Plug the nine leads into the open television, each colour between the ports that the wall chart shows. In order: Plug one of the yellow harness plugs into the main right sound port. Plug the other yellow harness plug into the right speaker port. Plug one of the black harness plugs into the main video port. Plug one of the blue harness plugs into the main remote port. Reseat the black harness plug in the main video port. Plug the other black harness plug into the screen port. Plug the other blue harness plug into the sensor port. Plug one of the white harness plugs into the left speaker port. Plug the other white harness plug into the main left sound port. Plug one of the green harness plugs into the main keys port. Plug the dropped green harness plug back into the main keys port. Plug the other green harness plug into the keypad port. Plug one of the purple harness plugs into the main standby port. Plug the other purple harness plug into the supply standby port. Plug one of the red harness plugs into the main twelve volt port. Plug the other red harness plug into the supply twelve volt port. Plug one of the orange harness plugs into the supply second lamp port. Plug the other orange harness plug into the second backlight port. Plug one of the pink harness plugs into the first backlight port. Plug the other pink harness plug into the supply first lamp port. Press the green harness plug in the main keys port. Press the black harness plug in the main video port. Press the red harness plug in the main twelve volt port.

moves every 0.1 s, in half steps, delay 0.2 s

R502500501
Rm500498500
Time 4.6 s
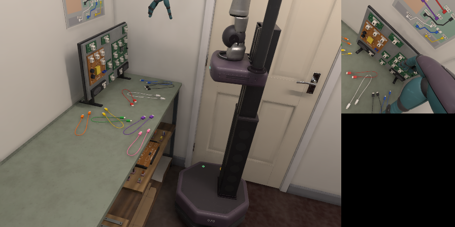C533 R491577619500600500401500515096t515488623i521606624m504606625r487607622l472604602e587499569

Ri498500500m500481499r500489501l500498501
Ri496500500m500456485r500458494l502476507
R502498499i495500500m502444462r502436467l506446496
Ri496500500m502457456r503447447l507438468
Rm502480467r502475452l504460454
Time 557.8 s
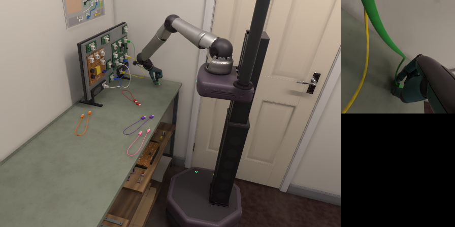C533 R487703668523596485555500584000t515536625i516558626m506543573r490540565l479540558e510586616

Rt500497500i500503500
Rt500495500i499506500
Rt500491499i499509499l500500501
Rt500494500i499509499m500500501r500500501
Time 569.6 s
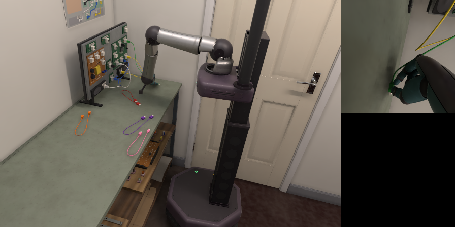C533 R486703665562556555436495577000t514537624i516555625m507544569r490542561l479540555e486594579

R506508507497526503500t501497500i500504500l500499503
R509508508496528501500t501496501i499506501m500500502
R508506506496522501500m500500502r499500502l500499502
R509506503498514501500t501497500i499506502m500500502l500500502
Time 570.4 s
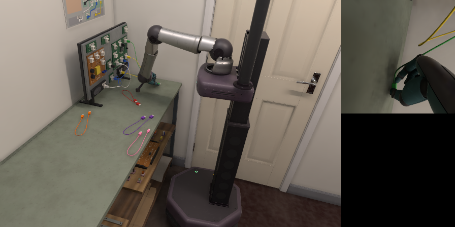C533 R488704666570557543450496587006t515532625i515562626m507544573r490541565l479539560e488595586

Ri500499500r500499501
hold
hold
R502500499i500498500
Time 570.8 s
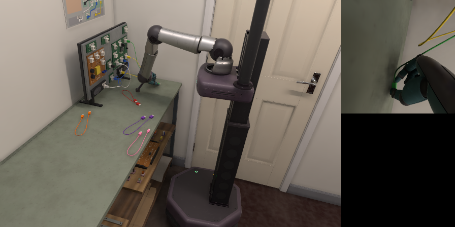C533 R488704666570557543450496587005t515533625i515563626m507544574r490540566l479539560e488595586

Ri501498499
R500500500
hold
Ri500499500
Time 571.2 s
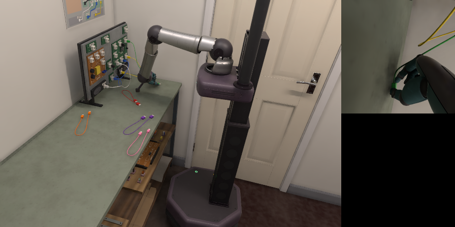C533 R488704666570557543450495587005t515533625i516561626m507544574r490540566l479539560e488595586

R502500499i500499500
hold
hold
R503500503499510502500t500499500i499500500
R502500506498518507500
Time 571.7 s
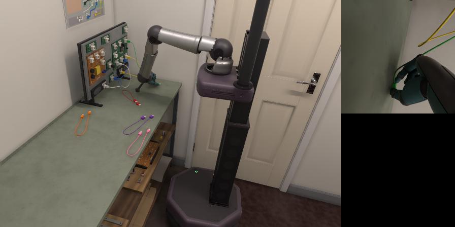C533 R487704666570557543450496587005t515533625i516561626m507544574r490540566l479539560e488595586

R502500506496518507500
Ri500501500
hold
R502498499500502500500i499501499
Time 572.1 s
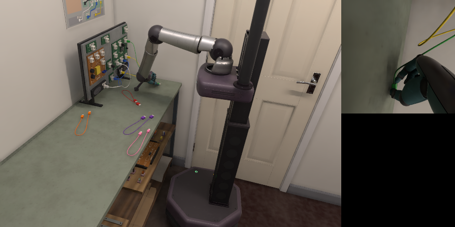C533 R487704667571560537457495590006t515532625i515561626m507544574r490540566l479539560e490595589

hold
hold
Ri499501500
hold
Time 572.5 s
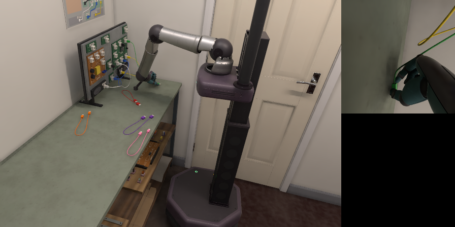C533 R487704667572560536458496591006t515532625i515562625m507544574r490540566l479539560e490595589

R502498501501504502500
R503498503497510503500
R504498507497520505500
R505498509497530505500i500500501
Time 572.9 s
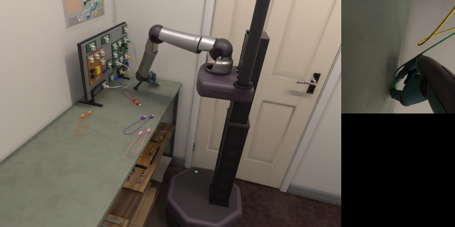C533 R487704667572560535459495591006t515532625i515562625m507544574r490540566l479539560e490595589

R505498509497538505500
R506498507498542507500
R507498502498542509500
R506498500498542509500
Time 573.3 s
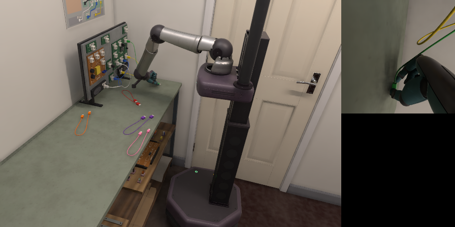C533 R488704668575563522475496597007t515532625i515563626m507544574r490540566l479539560e493597595

R504498499498542509500
R502498501498542509500
R502498501500534506500
hold
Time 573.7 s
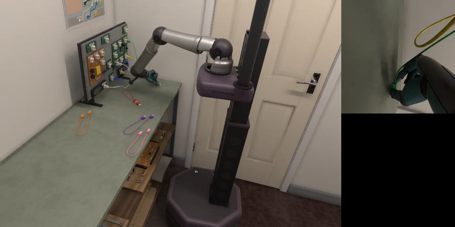C533 R489704667575566504498496600006t515532625i515563626m507544574r490540566l479539560e495601600

Ri500499499
hold
hold
hold
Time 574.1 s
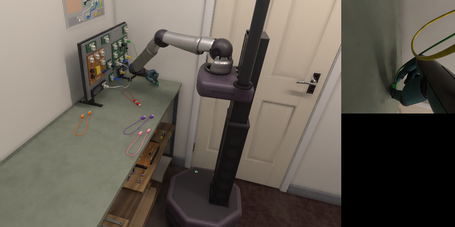C533 R489704667573568495510496599006t515532625i515562625m507544574r490540566l479539560e497604602

Rt500503500i500498500
Rt500506500i500496501
R501500498t500504500i500498501
Rt501506499i501496499m500499499r500501499l500500499
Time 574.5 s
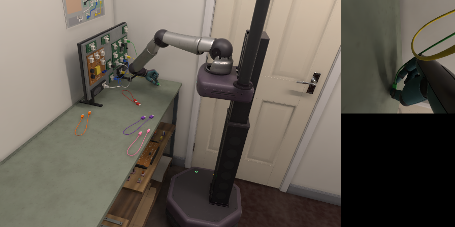C533 R489704667573568495510496599005t515532625i515562625m507544574r490540566l479539560e497604602

Rt501507498i501494498m500499497r500501498l500500498
R502500499r500500497l501500497
Rm500500497r500500497
Rm500500497
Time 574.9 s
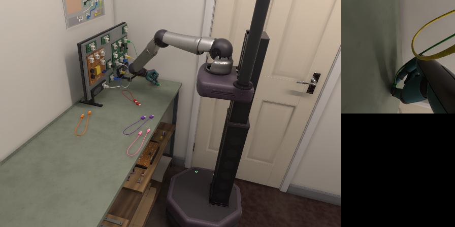C533 R489704667573568495510496599000t515536625i516560626m507543573r490541565l478539558e497604602

Rr500501498l500501499
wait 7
R501498498500496500500
R499498496500490500500
R499498496500480500500e496474493
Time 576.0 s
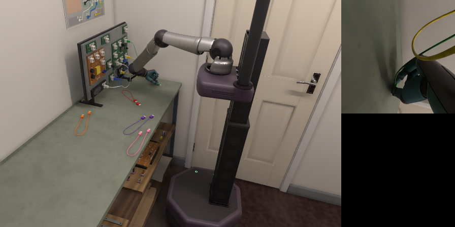C533 R489704667573568495510496599000t515537624i516559626m507543569r490541562l479540556e497604602

R496498495501472502500
R496498495501464502500
R496498493501460502500
R496498493500458500500
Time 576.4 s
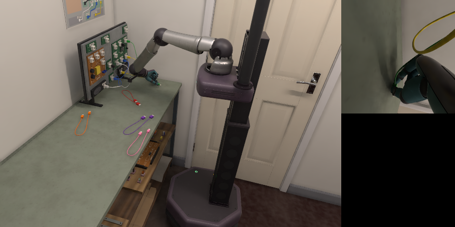C533 R488704667573568503499496600000t515537624i516559626m507543569r490541562l479540556e495599600

R496498493500458500500
R495498491500456500500
R498498492500456500500
R498498492500456500500
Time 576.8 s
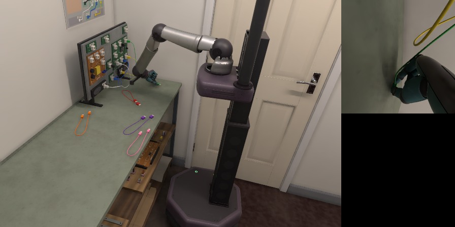C533 R487704667570568520476496597000t515537624i516559626m507543569r490541562l479540556e492593594

R498498492500458500500
R498498492501460502500e483490457
R500500494500462500500
R500500494500466500500
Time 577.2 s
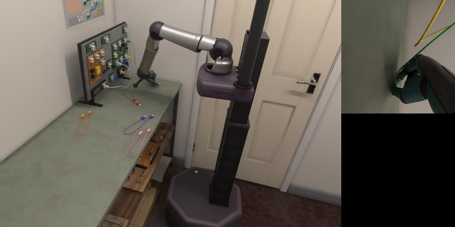C533 R486704666563568537453496588000t515537624i516559626m507543569r490541562l479540556e489590586

R501498496498472501500
hold
hold
R502500499
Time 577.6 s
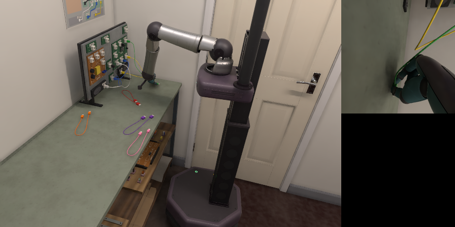C533 R485704666556568548438496578000t515537624i516559626m507543569r490541562l479540556e487590581

hold
hold
R500498500499502498500t500504499
R498498501499506496500t500501499i500497499m499500502r500500502l500499501
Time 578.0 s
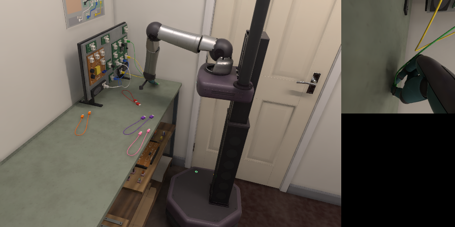C533 R485704666554569548436496577000t515537624i516559626m507543569r490541562l479540556e487590581

R499498502488504489500t500498500i500499500l500499503
R499498502480498483500t500497500i500500499
R499496502473492479500i500500499m500500502r500500502
R501496502472488477500i500500499m500500502r500500502l501500501
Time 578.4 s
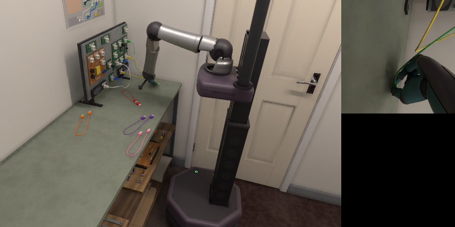C533 R485704666558568545438501578001t515536624i516559626m506543571r490541563l478539558e489588584

R501494504472484477500t500499500i500500501m500500502
R501494502475480478500t500501500i500501501m500500502r500499501
R501496502477474480500t500504499i500498499m500500499r500500499l500500499
R502496501482470482500t500505499i500497499m500500498r500500498l500500498
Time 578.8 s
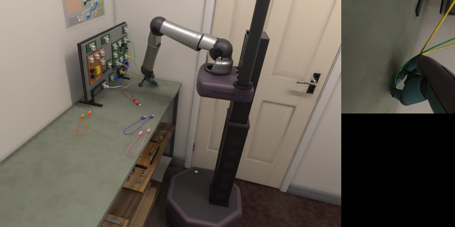C533 R485704666564566539434520572003t515534624i516560626m506543573r490541565l479539559e493583592

R506498500491466490500m500500497r500500497
R506498498498464499500r500500498l500501498e484496467
R509500495504472507500m500500498
R509500495508484514500
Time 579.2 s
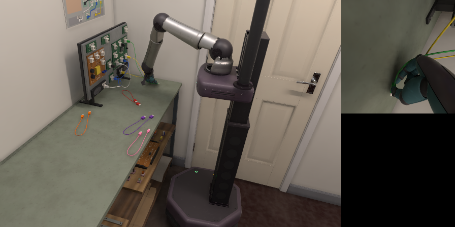C533 R485703667562565544425532558000t515537624i516559625m506544572r490541563l479539558e494581593

R509502495512492519500t500501500i500499500
R508500498513496521500
R503500497511498516500m500500501r500500501l501499501
hold
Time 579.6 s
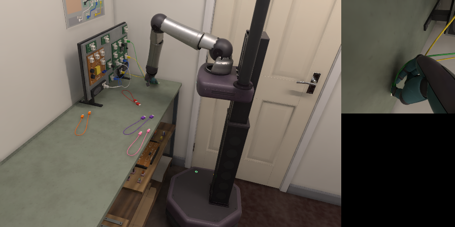C533 R486703667553566553418524552000t515536624i516559625m506544570r490541563l478540557e493581591

hold
R502500499501500502500m500500501r500500501
R502500499
Rm500500501l500500501
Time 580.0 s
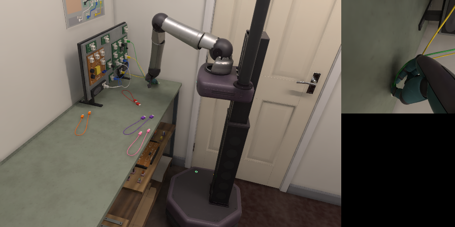C533 R485704667549567556417518552000t515536624i516559626m506544571r490541563l479539558e493581592

Ri500499500
R502498499500502500500m500500501
R500498500500506500500t500499500i500500499m500500501r500500501
R498498499498508501500t500497500i500501499m500500502r500500502l500500501e488510481
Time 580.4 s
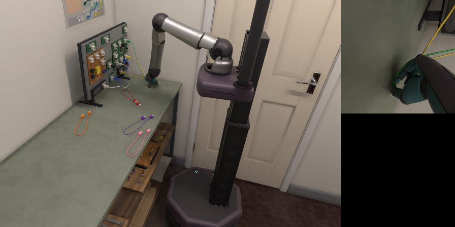C533 R485704667549567556416518552000t515536624i516559626m506544572r490541564l479539558e494580592

Ri500501500e491506484
R499498498497500497500t501497500
R502498501492490488500t501499500
R502496501490480482500
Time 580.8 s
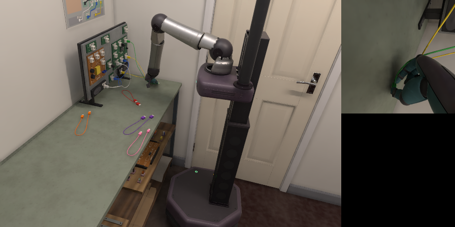C533 R485704666551568553418518555003t514534624i516560625m506544574r490540566l479539559e492581590

R504496501490472482500
R506498500492466486500
R509498502495462491500
R511500501498466501500
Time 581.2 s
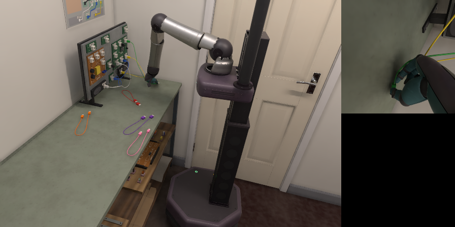C533 R485703667551566556415528545004t515533624i516560626m506544574r490541566l479539559e494579592

R508500500503474511500
R508502498506480519500
R506502498507484525500
R504500499507488523500
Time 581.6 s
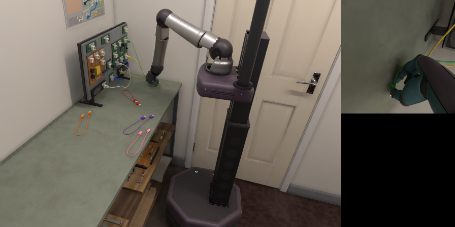C533 R486703667540566564408528529004t515533624i516560626m506544574r490541566l479539559e502576604

Ri500500499
hold
R501500498
hold
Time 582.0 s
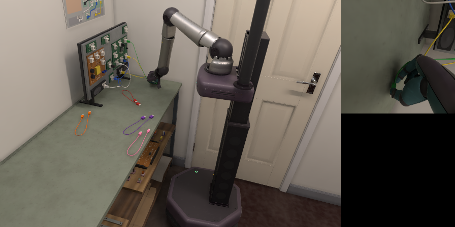C533 R486704667529567568404516524004t515533624i516560625m506544574r490541566l479539559e508576611

Rt500503499i500497499m500500498r500500498l500500499
R502498499501500502500i500497500l500500498
R503498497501506510500t500502500i500499500l500500499
R503500497504514520500t500499500i500501500m500500501r500500501l501500500
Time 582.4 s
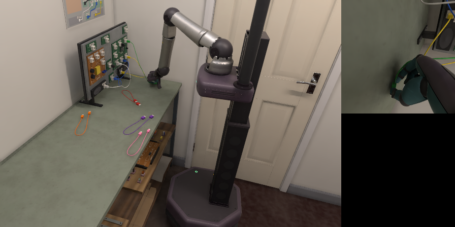C533 R486704667528568568404516524003t515534624i516560625m506544573r490541565l478539559e508576611

R503500497503522524500t500497500i500503500l501500502e503514510
R500500500503526524500t500497500
R499500502501528523500r500500501l500500501
R495500504499530519500
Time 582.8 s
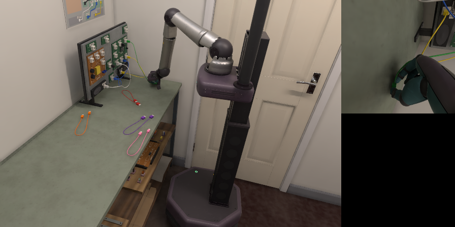C533 R486704667527569567405506531005t515532624i516561625m506544574r490540565l479539559e509578612

R496498507496534516500
R497498505495532510500
R499498504495524506500
Rt500503500i500498500r500500499
